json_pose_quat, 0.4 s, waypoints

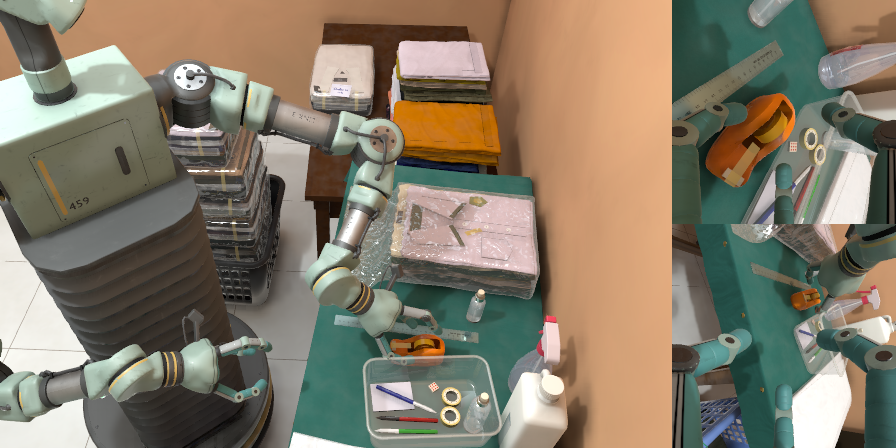R 409 109 110, 23 88 -41, 89 -2 45, 67, tips 0 -42 147, 36 21 147, -36 21 147. L 533 408 76, 53 54 -65, 46 46 76, 76, tips 0 47 147, 40 -23 146, -40 -23 147. Camera 938 -85 1101, -55 39 -74, 58 81 0
{"right": {"position": [0.409, 0.109, 0.110], "rotation": [0.209, -0.511, -0.667, -0.500], "gripper": 0.067, "thumb": [0.000, -0.042, 0.147], "index": [0.036, 0.021, 0.147], "middle": [-0.036, 0.021, 0.147]}, "left": {"position": [0.533, 0.408, 0.076], "rotation": [0.159, 0.344, 0.840, 0.388], "gripper": 0.076, "thumb": [0.000, 0.047, 0.147], "index": [0.040, -0.023, 0.146], "middle": [-0.040, -0.023, 0.147]}}

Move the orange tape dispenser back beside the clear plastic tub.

{"right": {"position": [0.410, 0.108, 0.110], "gripper": 0.068, "thumb": [0.000, -0.043, 0.147], "index": [0.037, 0.021, 0.146]}, "left": {"position": [0.516, 0.384, 0.156], "rotation": [0.163, 0.375, 0.837, 0.365], "gripper": 0.098, "thumb": [0.000, 0.055, 0.147], "index": [0.048, -0.028, 0.146], "middle": [-0.053, -0.030, 0.146]}}
